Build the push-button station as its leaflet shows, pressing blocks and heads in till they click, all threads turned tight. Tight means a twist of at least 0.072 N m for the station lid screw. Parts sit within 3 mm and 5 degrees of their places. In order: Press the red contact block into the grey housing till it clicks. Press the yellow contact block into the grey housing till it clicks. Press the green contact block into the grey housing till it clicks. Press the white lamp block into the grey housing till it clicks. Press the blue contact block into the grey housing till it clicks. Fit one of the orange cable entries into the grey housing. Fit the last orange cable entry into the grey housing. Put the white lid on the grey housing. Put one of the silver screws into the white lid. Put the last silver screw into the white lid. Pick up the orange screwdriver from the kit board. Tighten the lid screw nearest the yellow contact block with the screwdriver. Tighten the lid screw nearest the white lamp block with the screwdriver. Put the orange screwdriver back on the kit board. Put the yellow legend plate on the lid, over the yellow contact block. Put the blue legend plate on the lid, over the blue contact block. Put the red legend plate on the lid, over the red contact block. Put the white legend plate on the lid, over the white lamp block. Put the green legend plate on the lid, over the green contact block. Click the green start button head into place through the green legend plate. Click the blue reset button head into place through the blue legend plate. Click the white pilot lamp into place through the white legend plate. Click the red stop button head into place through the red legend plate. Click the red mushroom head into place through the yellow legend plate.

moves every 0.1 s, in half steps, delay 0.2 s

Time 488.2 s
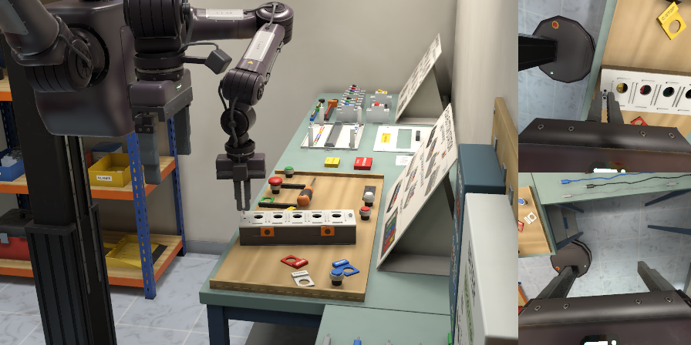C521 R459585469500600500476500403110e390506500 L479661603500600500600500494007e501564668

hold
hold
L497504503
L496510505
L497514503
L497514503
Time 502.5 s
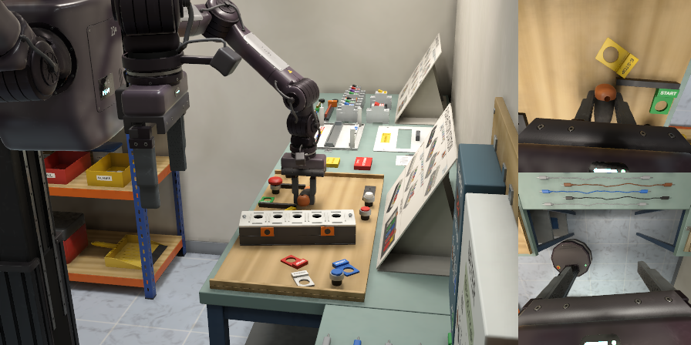C521 R463579435500600500485500401110e391500459 L518679650500600500403500524032e466560673

L498434499e490466512
L498418499
L500422494498494499500
L501440488494488498500
L507446477486472498500
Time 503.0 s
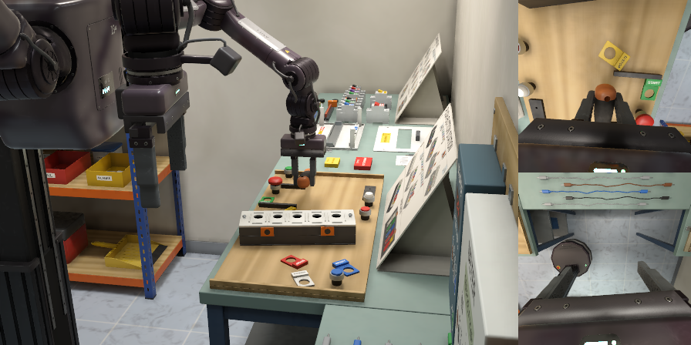C521 R463579435500600500485500401110e391500459 L518662649501600499403501523032e461553678

L512446466478454496500
L518438453469438493500
L522430446463428491500
L522434446463428491500
L521448450465436492500
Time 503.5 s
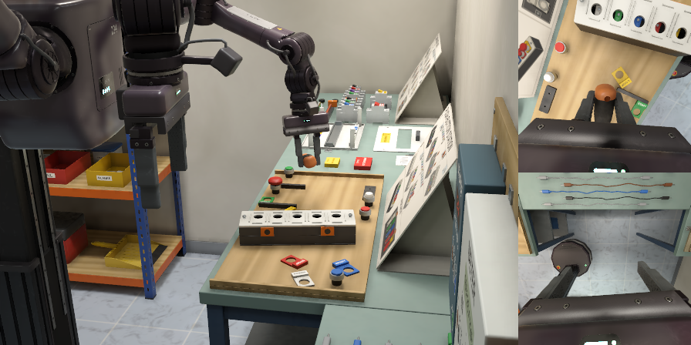C521 R463579435500600500485500401110e391500459 L522646638511597478403505475032e452552685

L517466461469454491500
L515480471468472487500
L514488473458488473500
L514488473448498462500
L511484476444500457500
